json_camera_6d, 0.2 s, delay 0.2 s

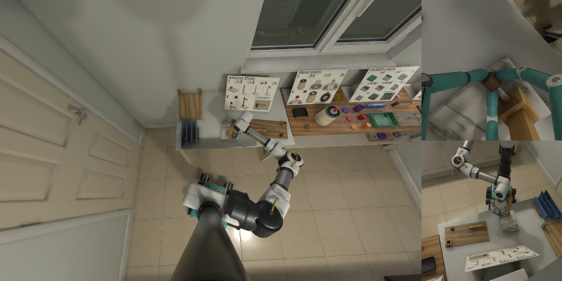R 220 -44 1187, -2 36 93, -97 24 -11, 15, tips 0 -13 199, 11 7 199, -14 9 199. Base. Camera 1139, 0 -36 -93
{"arm": {"position": [0.220, -0.044, 1.187], "rotation": [0.260, 0.904, -0.339, -0.965, 0.235, -0.114], "gripper": 0.015, "thumb": [0.000, -0.013, 0.199], "index": [0.011, 0.007, 0.199], "middle": [-0.014, 0.009, 0.199]}, "base": [0.000, 0.000, 0.000]}

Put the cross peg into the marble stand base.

{"arm": {"position": [0.220, -0.044, 1.187], "rotation": [0.260, 0.904, -0.338, -0.965, 0.235, -0.114], "gripper": 0.018, "thumb": [0.000, -0.014, 0.199], "index": [0.011, 0.007, 0.199], "middle": [-0.015, 0.009, 0.200]}, "base": [0.000, 0.000, 0.000]}
